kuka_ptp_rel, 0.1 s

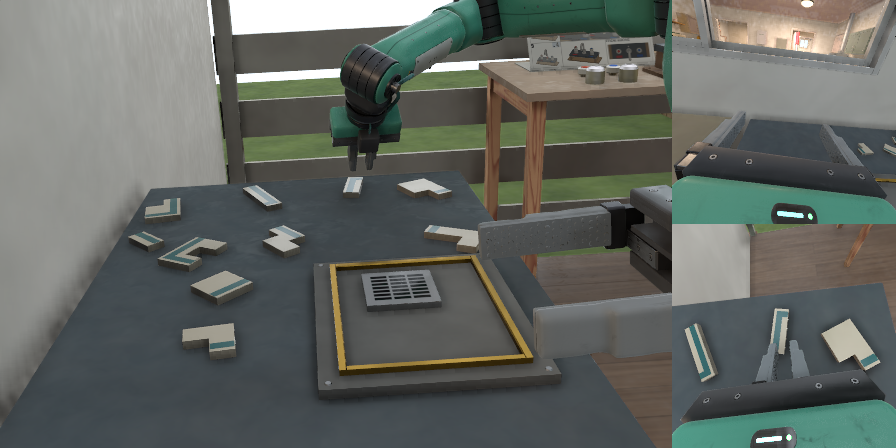R joints 80 56 -92 112 -123 108 135, 546 -389 66, 10 -56 -82, -99 -16 0, 18. L joints -13 29 43 142 -133 54 -1, 460 474 256, 100 4 -7, 4 -100 -7, 110. Torso joints 592. Base. Camera 539 797 414, 4 -93 -36, -100 -3 -5

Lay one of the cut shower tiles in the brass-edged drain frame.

R: PTP_REL {A1 -0.51, A2 -0.07, A3 0.24, A4 -1.75, A5 0.43, A6 0.14, A7 1.21}
R: GRIP(44.8)
